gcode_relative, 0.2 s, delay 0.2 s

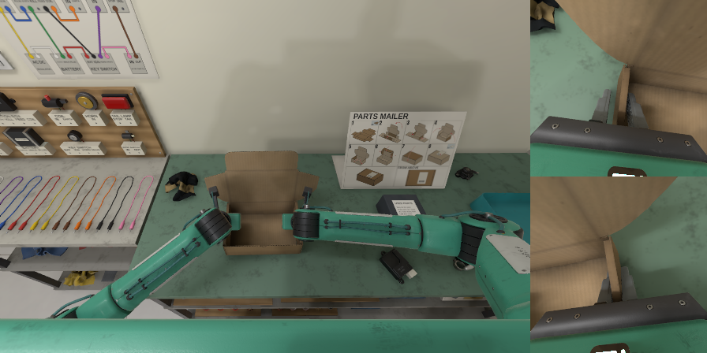R 523 -109 29, 54 0 -84, 0 -100 0, 9. L 516 129 50, 57 0 -82, 0 -100 1, 26. Base. Head 0 50. Camera 128 0 738, 64 0 -77, 0 -100 0

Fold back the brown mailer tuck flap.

T1 G91 G1 X0.0 Y0.0 Z0.0 A0.0 B0.0 C0.0 S5.2
T2 G91 G1 X3.1 Y2.0 Z35.6 A-1.9 B-1.7 C-5.8 S32.0
M100 (base) 0.0 0.1 0.0
